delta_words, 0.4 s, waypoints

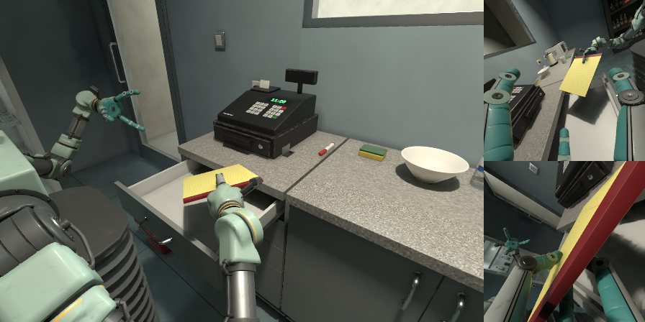R -73 397 574, -24 20 95, 9 98 -18, 3, tips 0 -11 146, 7 7 144, -3 8 146. L -417 274 878, 88 7 -46, -46 -5 -89, 142, tips 0 82 147, 71 -41 147, -71 -41 147. Camera 1372, -1 48 88, 100 3 0

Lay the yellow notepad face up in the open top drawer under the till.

R left 72 down 44 away 132 tipnear 5 ccw 25 open 35t500532477i469479469m531476463 L left 1 tipaway 0
